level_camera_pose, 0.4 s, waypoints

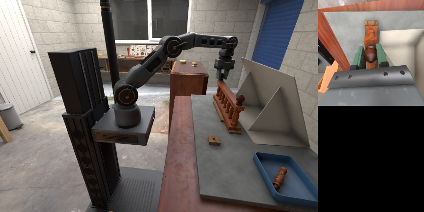R 378 233 865, 0 100 0, 100 0 1, 29. Base. Camera 398, 0 44 90, 100 0 0
R594558466500600500600500501029 B500500500

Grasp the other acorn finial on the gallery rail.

R595558467501600501593499463044
